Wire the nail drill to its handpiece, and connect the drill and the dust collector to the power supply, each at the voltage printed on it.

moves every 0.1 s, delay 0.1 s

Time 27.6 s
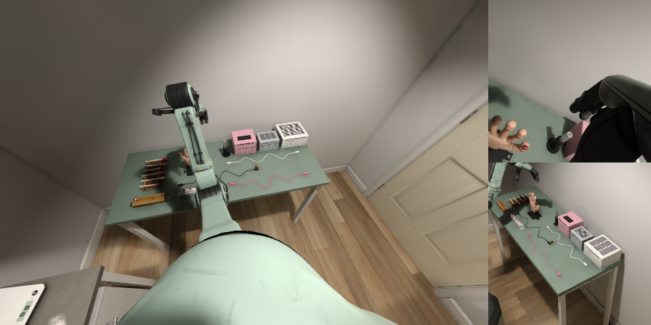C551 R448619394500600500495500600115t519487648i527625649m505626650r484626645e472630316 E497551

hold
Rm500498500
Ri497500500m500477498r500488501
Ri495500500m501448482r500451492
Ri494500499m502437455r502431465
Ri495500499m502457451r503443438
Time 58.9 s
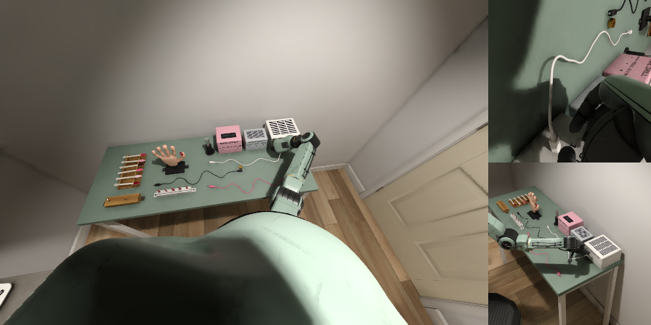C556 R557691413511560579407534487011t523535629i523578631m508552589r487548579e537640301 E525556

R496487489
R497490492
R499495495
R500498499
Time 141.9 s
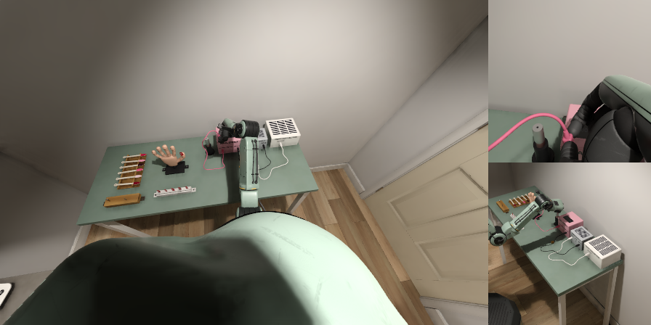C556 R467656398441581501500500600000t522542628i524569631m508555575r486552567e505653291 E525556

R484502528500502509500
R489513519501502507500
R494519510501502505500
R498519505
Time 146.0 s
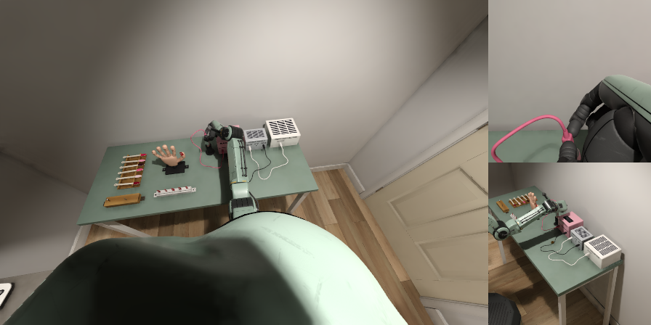C556 R446672412429571503503499600000t524542628i528568630m508555576r486552567e499650296 E525556

Rt502517491i501484489
Rt503520490i504482488
Rt503521489i504481487
hold
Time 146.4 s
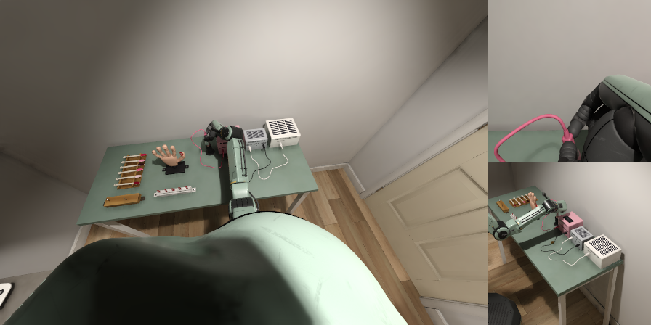C556 R446671412429571503503499600001t523542629i525568630m508555576r486552567e499650296 E525556

hold
hold
hold
hold
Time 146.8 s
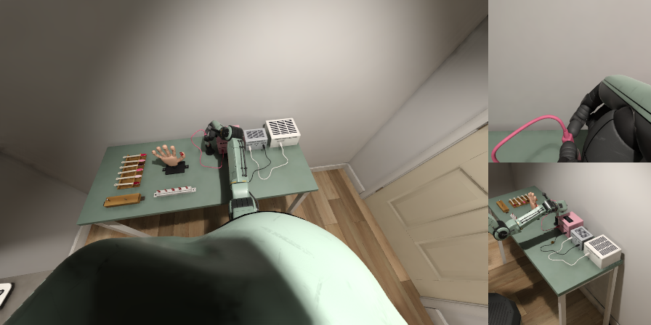C556 R446672412429571503503499600000t523542629i525568630m508555576r486552567e499650296 E525556

R500503500
R499504500
R499506500
R499507499
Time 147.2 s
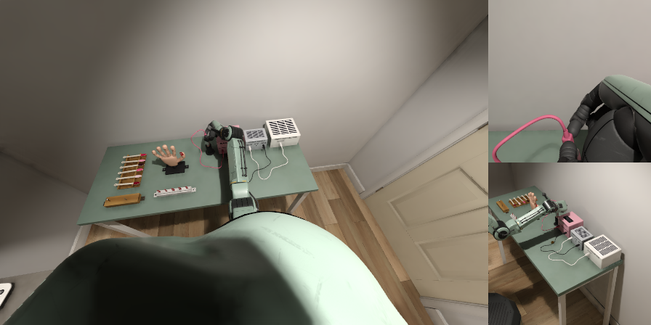C556 R446672412429570503503499600000t523542629i525568630m508555576r486552567e499650296 E525556

R500506500
R500506500
hold
hold
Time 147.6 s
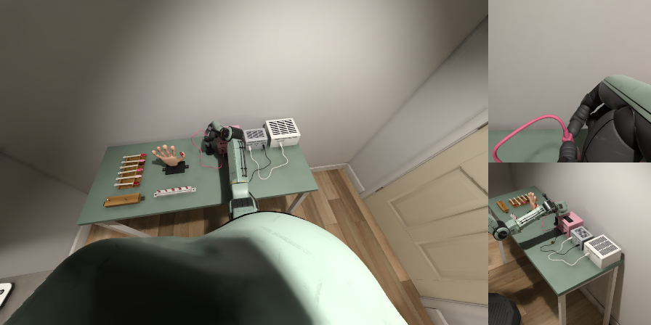C556 R446673412429570503503499600000t523542629i525568630m508555576r486552567e499650296 E525556

R499507499
R499508499
R499509499
R499510499
R499511499
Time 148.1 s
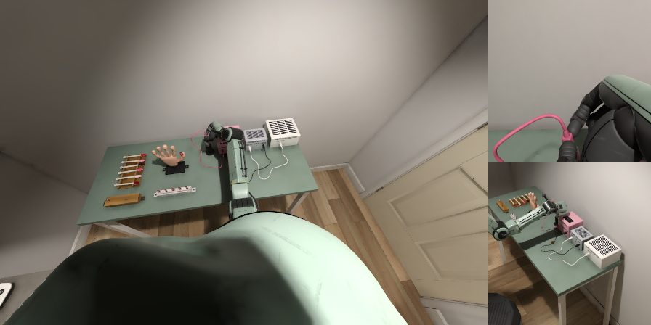C556 R446673412429570503503499600000t524542628i525568630m508555576r486552567e499650296 E525556

R499512499
hold
hold
hold
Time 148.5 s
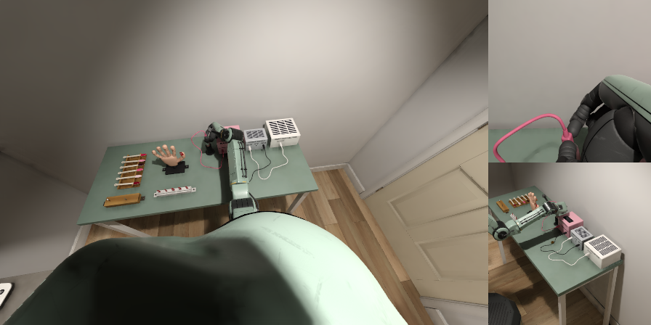C556 R446674412429570503503499600001t525542628i525568630m508555576r486552567e499650296 E525556

hold
R499505499
R499503500
R499500500
R500498500
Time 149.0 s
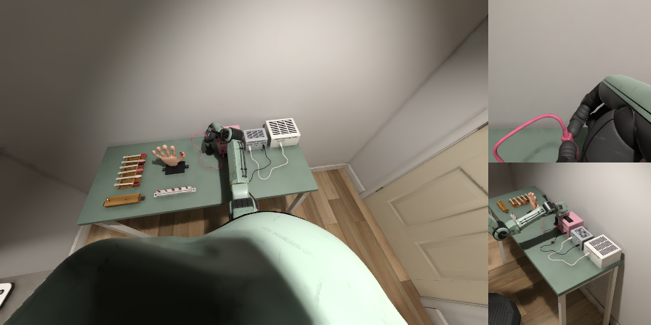C556 R446674412429571503503499600000t524542629i525568630m508555576r486552567e499650295 E525556

R500498500
R500498500t501517491i503484490
Rt500512494i502488493m500500498r500500499
Rt500509496i502491495
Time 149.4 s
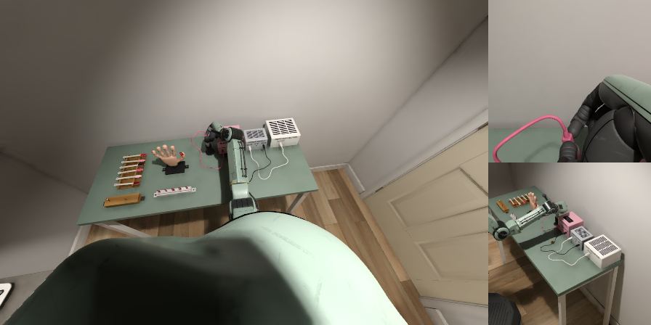C556 R446674411429571502503500600000t523542629i524568631m508555575r486552567e499650295 E525556

Rm500500499
Ri501491494m500500501r500500501
hold
hold
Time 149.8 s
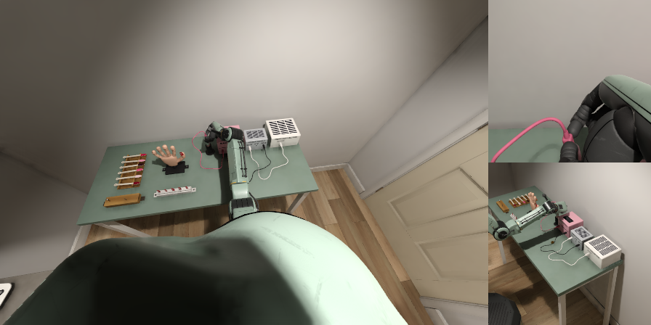C556 R446674412429571502503500600000t522542629i525568631m508555575r486552567e499650295 E525556

R500500500t501506497i501493496
R500501500t500502499i500498499
Rt500499500i500501500
hold
R500502500t500499500i500501500
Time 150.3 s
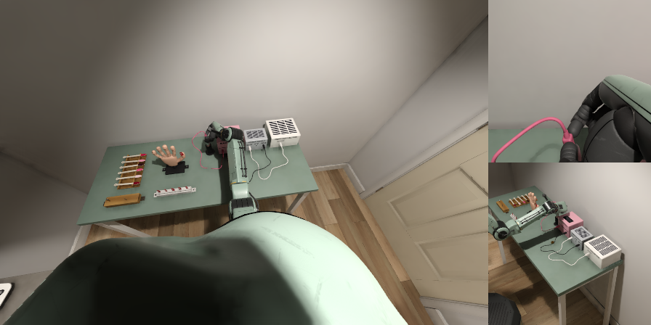C556 R446674412429571503503499600002t522541629i524569631m508555575r486552567e499650296 E525556

Rt500499500i500501500
Rt500496500i500503500
R501500499t500492501i499508500m500499504r500498504
R505499499t500494500m500498509r500497507
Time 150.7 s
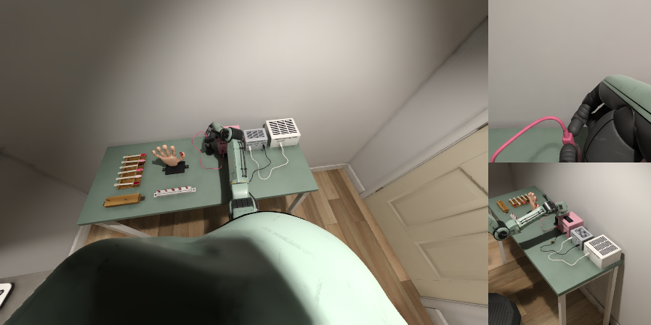C556 R446674412429571502503500600007t522538629i524572631m508555575r486552567e499650295 E525556

R509497500t500499500i499504500m500498509r500497508
R512493500m500499508r500499507
R514489500m500500506r500499505
R516487499r500500503
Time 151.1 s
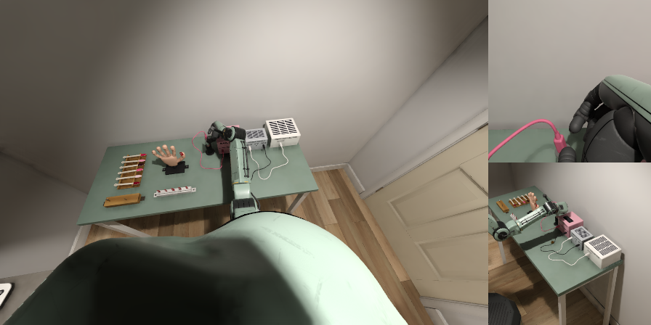C556 R450672411429571503503500600011t522535629i523578631m508552586r487549577e500650295 E525556

R517487499r500500502
R515489500
R512491500
R506495500
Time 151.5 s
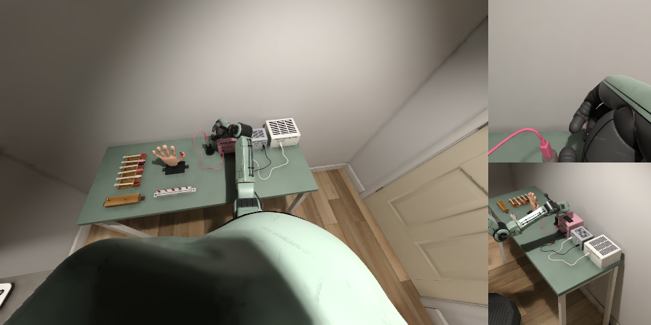C556 R457667411429571503503499600011t522535629i523578631m508552589r487549580e503650296 E525556

Rm500500501
hold
hold
R502489499t500496500i499503500
R504477497t500493500i499507500
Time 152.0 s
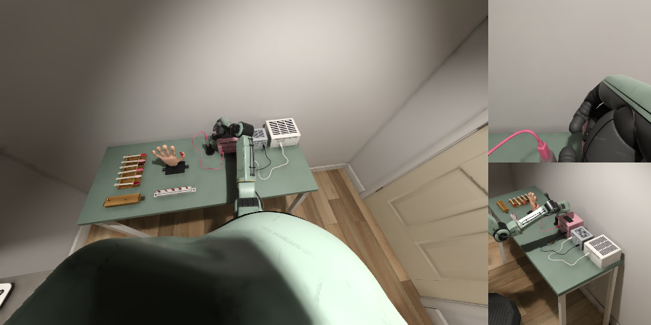C556 R458666411429571502503500600011t522535629i523578631m508552590r487549580e504650296 E525556

R509470494t500490500i499509500
R515468490t499489503i498510502
R522466485t498489508i498510507
R528467481t496490513i498507511
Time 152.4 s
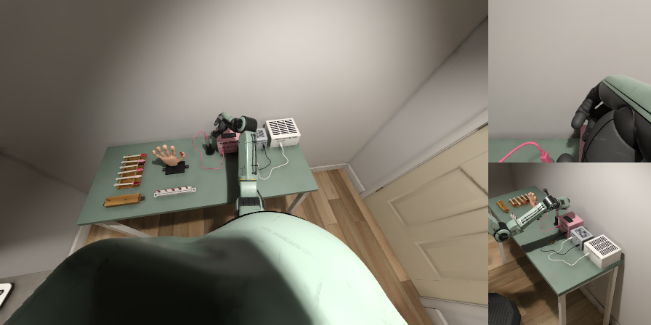C556 R462654408429571503504499600027t522525630i522588632m508552590r487549580e505649297 E525556

R532470478t499491514i499506513
R534473476
R535477475i500504505
R535480475
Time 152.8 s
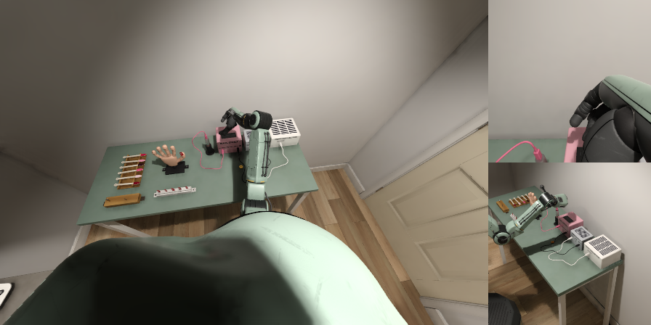C556 R476640399429571504504499600044t519512646i520598647m508552590r487549580e511650295 E525556

R533482475
R530485476t500499501
R525488479
R521490480t500499500
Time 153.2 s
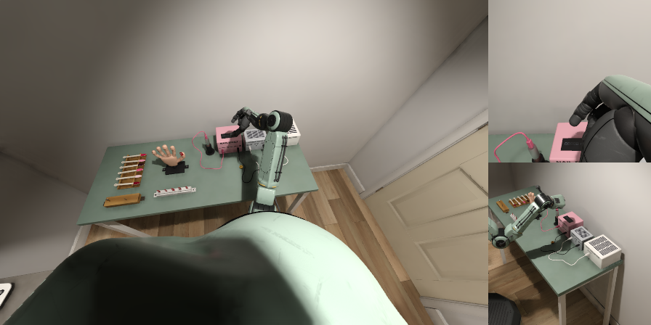C556 R490632388429571504504499600046t520512647i520601649m508552590r487549580e517651292 E525556

R517492482
R512495484
R506498490
hold
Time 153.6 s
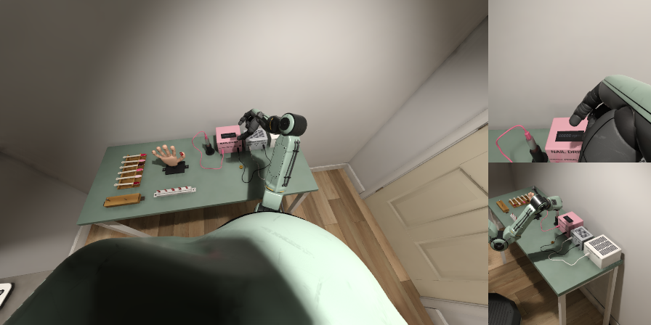C556 R497629380429571503504499600046t520511647i520601649m508552590r487549580e521652290 E525556

hold
hold
hold
hold
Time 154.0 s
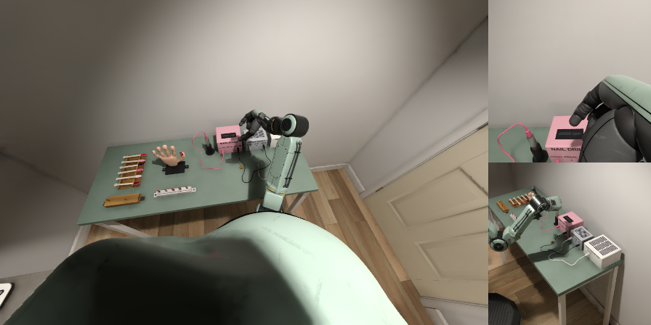C556 R498629379429571503503500600047t520511647i520601649m508552590r487549580e521652289 E525556

hold
hold
hold
hold
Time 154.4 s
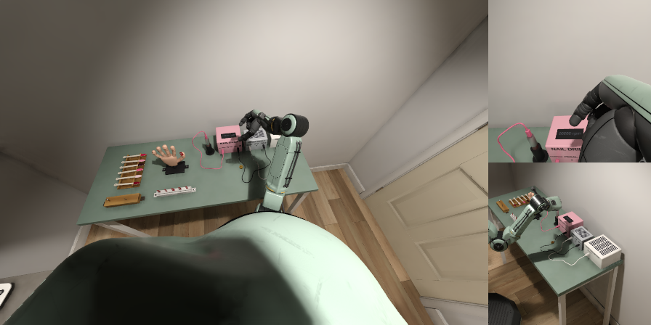C556 R498629379429571502503500600047t520511647i520601649m508552590r487549580e521652289 E525556

hold
hold
hold
hold
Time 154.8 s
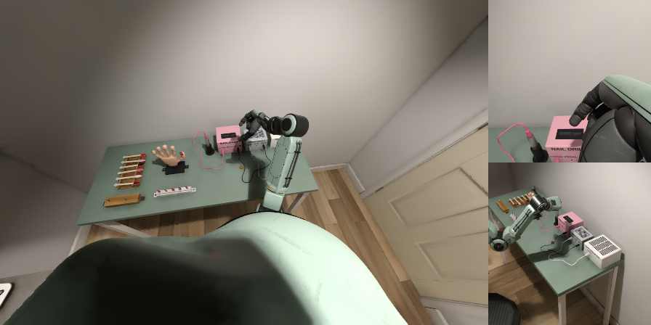C556 R498629379429571502503500600047t520511647i520601649m508552590r487549580e521652289 E525556

done
